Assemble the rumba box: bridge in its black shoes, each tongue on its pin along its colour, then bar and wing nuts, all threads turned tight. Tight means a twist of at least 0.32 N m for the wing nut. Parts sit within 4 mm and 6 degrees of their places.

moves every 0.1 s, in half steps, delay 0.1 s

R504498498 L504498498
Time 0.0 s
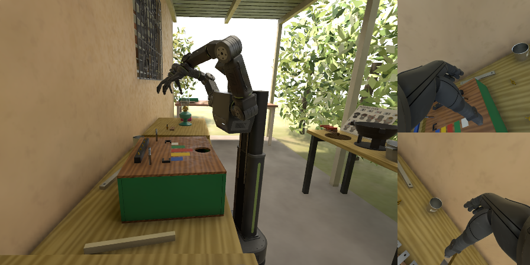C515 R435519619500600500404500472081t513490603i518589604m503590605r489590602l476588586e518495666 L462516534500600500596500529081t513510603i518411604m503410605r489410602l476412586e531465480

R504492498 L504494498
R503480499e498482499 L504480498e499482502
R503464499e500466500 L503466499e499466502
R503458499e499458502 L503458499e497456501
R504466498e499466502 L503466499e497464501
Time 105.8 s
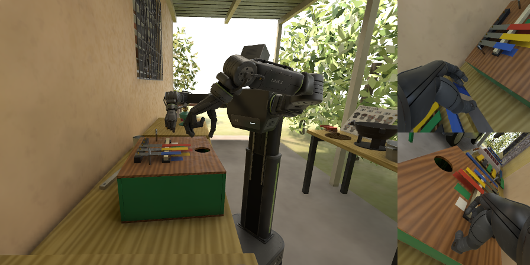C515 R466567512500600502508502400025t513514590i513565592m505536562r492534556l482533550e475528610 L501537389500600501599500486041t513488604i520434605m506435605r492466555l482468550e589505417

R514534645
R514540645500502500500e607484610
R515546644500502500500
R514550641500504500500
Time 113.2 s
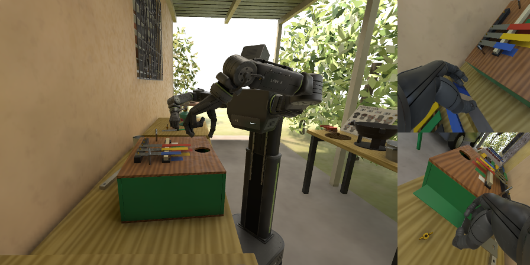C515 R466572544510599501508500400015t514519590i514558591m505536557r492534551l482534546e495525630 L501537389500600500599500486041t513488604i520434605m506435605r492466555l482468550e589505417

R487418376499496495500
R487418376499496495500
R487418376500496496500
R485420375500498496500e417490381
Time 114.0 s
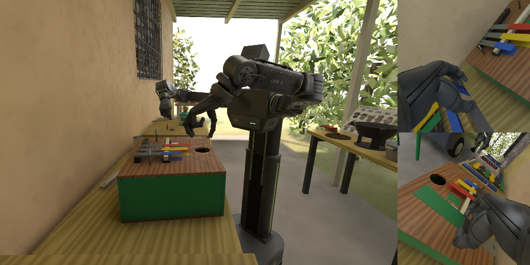C515 R460548503517599502512500401015t514519590i514558591m505536557r492534551l482534546e467523594 L501537389500600500599500486041t513488604i520434605m506435605r492466555l482468550e589505417

R483508360500498496500
R484534365500496496500
R487554381
R489562401499498497500e497522398
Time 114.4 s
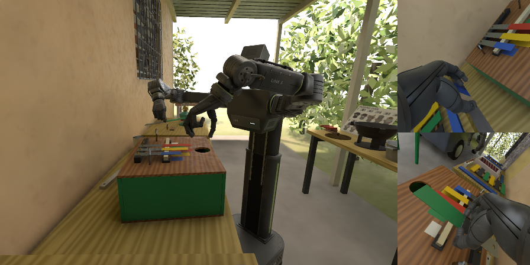C515 R458550483520598503514500401015t514519590i514558591m505536557r492534551l482534546e463523577 L501537389500600500599500486041t513488604i520434605m506435605r492466555l482468550e589505417

R493558433e499518432
R496550463
R496536486
R498524499
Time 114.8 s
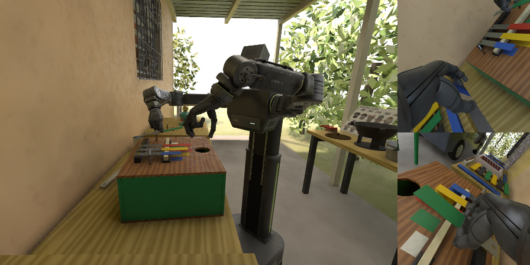C515 R457559471521598503514500401015t514519590i514558591m505536557r492534551l482534546e463526564 L501537389500600500599500486041t513488604i520434605m506435605r492466555l482468550e589505417

R499514502
R501510503
hold
R502504501
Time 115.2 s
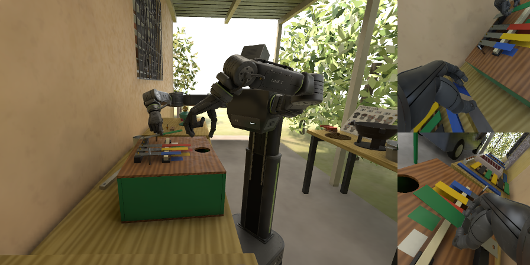C515 R456562471521598503514500401015t514519590i514558591m505536557r492534551l482534546e463528564 L501537389500600500599500486041t513488604i520434605m506435605r492466555l482468550e589505417

hold
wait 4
R502498504
hold
hold
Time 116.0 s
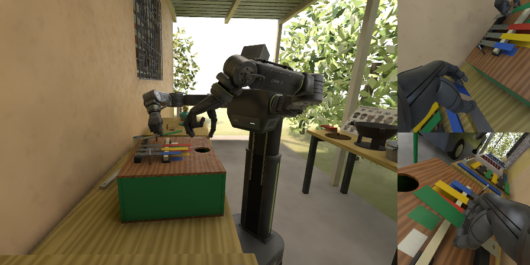C515 R456562471521598503514500401015t514519590i514558591m505536557r492534551l482534546e463528563 L501537389500600500599500486041t513488604i520434605m506435605r492466555l482468550e589505417

R502498504
hold
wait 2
R501504503497500498500
R498512503495500497500
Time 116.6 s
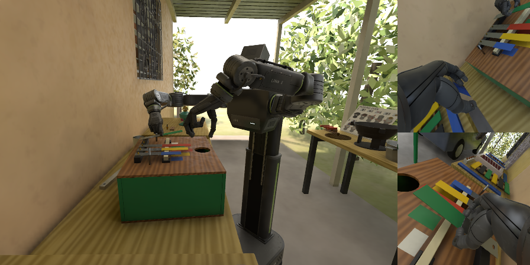C515 R456562472521598503514500401015t514519590i514558591m505536557r492534551l482534546e463528564 L501537389500600500599500486041t513488604i520434605m506435605r492466555l482468550e589505417

R498516503495500497500
R500518504
R502512504
R505508503499500502500
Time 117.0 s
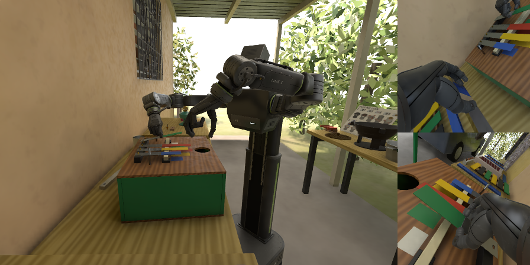C515 R456565472523597500514497401015t514519590i514558591m505536557r492534551l482534546e463530565 L501537389500600500599500486041t513488604i520434605m506435605r492466555l482468550e589505417

R508504502
R508504502500500504500
R508510502499500509500
R505516503498500515500
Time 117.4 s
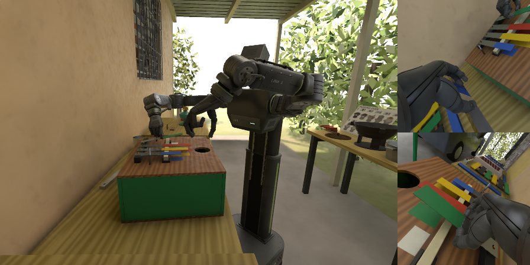C515 R457566472521598500514497401015t514519590i514558591m505536557r492534551l482534546e463531565 L501537389500600500599500486041t513488604i520434605m506435605r492466555l482468550e589505417

R503520502498500520500
R503520502498500520500
R503514502498500515500
hold
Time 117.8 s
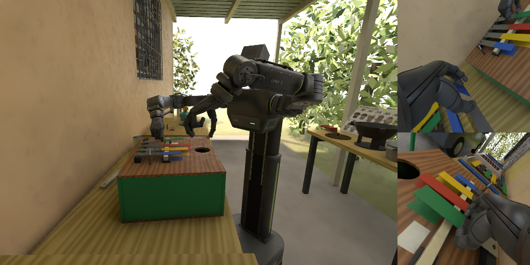C515 R457570472510599499514498401015t514519590i514558591m505536557r492534551l482534546e463531567 L501537389500600500599500486041t513488604i520434605m506435605r492466555l482468550e589505417

hold
hold
hold
Ri500498500
Rt499500500i500499500
